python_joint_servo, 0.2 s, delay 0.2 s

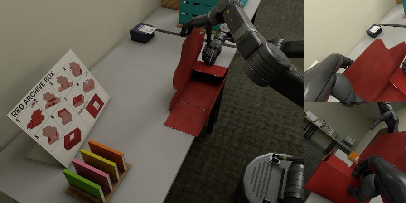R joints 61 31 -30 65 119 -81 -74, 582 -135 860, 2 66 -75, 2 75 66, 28, tips 15 26 124, 21 69 125, 4 68 125, -13 69 122, -28 71 109. L joints 134 19 -103 79 89 -63 50, 624 15 1076, 13 -3 -99, -96 25 -14, 96, tips 15 12 123, 21 -102 125, 4 -106 125, -12 -107 122, -28 -105 102. Torso joints 176. Base. Camera 327 964 1647, 35 -63 -69, -89 -46 -3
right.servo_j([1.070, 0.536, -0.526, 1.133, 2.083, -1.418, -1.296])
right.gripper.move(0.028)
right.move_thumb(0.015, 0.026, 0.124)
right.move_index(0.021, 0.069, 0.125)
right.move_middle(0.004, 0.068, 0.125)
right.move_ring(-0.013, 0.069, 0.122)
right.move_little(-0.028, 0.071, 0.109)
left.servo_j([2.339, 0.323, -1.804, 1.374, 1.551, -1.099, 0.870])
left.gripper.move(0.096)
left.move_thumb(0.015, 0.012, 0.123)
left.move_index(0.021, -0.102, 0.125)
left.move_middle(0.004, -0.106, 0.125)
left.move_ring(-0.012, -0.107, 0.122)
left.move_little(-0.028, -0.105, 0.102)
torso.move(0.176)
base.move(0.000, 0.000, 0.000)

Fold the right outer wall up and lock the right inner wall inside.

right.servo_j([1.205, 0.548, -0.676, 1.197, 1.877, -1.429, -1.121])
right.gripper.move(0.027)
right.move_thumb(0.015, 0.025, 0.124)
right.move_index(0.021, 0.068, 0.125)
right.move_middle(0.004, 0.066, 0.124)
right.move_little(-0.027, 0.071, 0.109)
left.servo_j([2.338, 0.322, -1.804, 1.371, 1.551, -1.099, 0.869])
left.move_thumb(0.015, 0.013, 0.123)
left.move_index(0.021, -0.105, 0.124)
left.move_middle(0.005, -0.106, 0.126)
left.move_little(-0.028, -0.104, 0.102)
